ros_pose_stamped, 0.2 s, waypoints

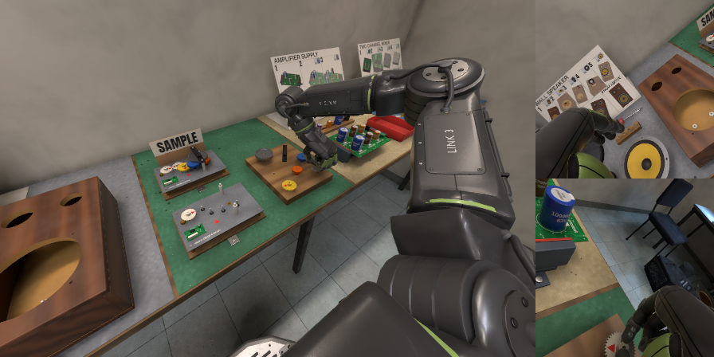R 403 -439 45, 1 0 -100, -84 -54 0, 0, tips 18 34 106, 18 56 108, 7 43 67, -9 40 59, -21 40 54. L 249 345 354, 0 0 -100, -100 0 0, 96, tips 15 12 123, 21 -106 124, 4 -106 125, -13 -107 122, -28 -104 102. Base. Head -33 42. Camera 90 -46 433, 62 -40 -67, -54 -84 0
right_pose: {position: {x: 0.4033, y: -0.4393, z: 0.0452}, orientation: {x: -0.877, y: 0.480, z: -0.003, w: 0.001}}
right_gripper: {position: 0.0005}
right_thumb: {thumb_x: 0.0182, thumb_y: 0.0343, thumb_z: 0.1062}
right_index: {index_x: 0.0185, index_y: 0.0560, index_z: 0.1085}
right_middle: {middle_x: 0.0066, middle_y: 0.0435, middle_z: 0.0670}
right_ring: {ring_x: -0.0094, ring_y: 0.0401, ring_z: 0.0591}
right_little: {little_x: -0.0211, little_y: 0.0398, little_z: 0.0536}
left_pose: {position: {x: 0.2490, y: 0.3450, z: 0.3538}, orientation: {x: -0.708, y: 0.706, z: -0.001, w: 0.000}}
left_gripper: {position: 0.0960}
left_thumb: {thumb_x: 0.0150, thumb_y: 0.0120, thumb_z: 0.1231}
left_index: {index_x: 0.0211, index_y: -0.1056, index_z: 0.1242}
left_middle: {middle_x: 0.0040, middle_y: -0.1062, middle_z: 0.1253}
left_ring: {ring_x: -0.0126, ring_y: -0.1069, ring_z: 0.1215}
left_little: {little_x: -0.0282, little_y: -0.1044, little_z: 0.1022}
base: {forward: 0.0000, left: 0.0000, turn_left: 0.000}
head: {pan: -0.575, tilt: 0.737}

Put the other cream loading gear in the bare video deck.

right_pose: {position: {x: 0.4026, y: -0.4395, z: 0.0541}, orientation: {x: -0.877, y: 0.481, z: 0.000, w: 0.002}}
right_gripper: {position: 0.0001}
right_thumb: {thumb_x: 0.0185, thumb_y: 0.0394, thumb_z: 0.1034}
right_index: {index_x: 0.0205, index_y: 0.0495, index_z: 0.1043}
right_middle: {middle_x: 0.0066, middle_y: 0.0435, middle_z: 0.0659}
right_ring: {ring_x: -0.0095, ring_y: 0.0406, ring_z: 0.0579}
right_little: {little_x: -0.0211, little_y: 0.0408, little_z: 0.0518}
left_pose: {position: {x: 0.2490, y: 0.3456, z: 0.3537}, orientation: {x: -0.708, y: 0.706, z: -0.001, w: 0.000}}
base: {forward: 0.0000, left: -0.0003, turn_left: 0.000}
head: {pan: -0.572, tilt: 0.737}
